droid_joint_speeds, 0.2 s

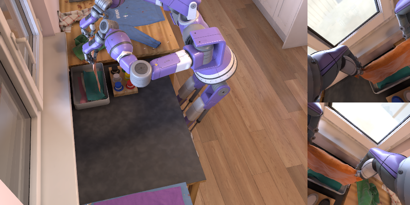R joints 107 52 -70 107 61 -84 53, 561 -197 294, 0 0 -100, 100 -1 0, 0, tips 14 38 124, 21 49 125, 4 46 125, -13 47 121. L joints 111 18 -76 95 53 -92 71, 564 -17 295, 1 0 -100, -100 1 -1, 0, tips 14 -36 126, 22 -49 125, 4 -46 125, -13 -47 121. Torso joints 455. Base. Camera 513 1193 1392, -14 -61 -78, -97 22 -1

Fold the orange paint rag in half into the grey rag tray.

[-0.07, 0.01, -0.02, 0.02, -0.06, 0.05, 0.03, 1.00, 0.000, 0.000, 0.000, 0.000, 0.000, 0.000, 0.000, 0.000, 0.000, 0.000, 0.000, 0.000, -0.06, 0.01, -0.03, 0.02, -0.06, 0.04, 0.03, 1.00, 0.000, 0.000, 0.000, 0.000, 0.000, 0.000, 0.000, 0.000, 0.000, 0.000, 0.000, 0.000, 0.000, 0.000, 0.000, 0.00]
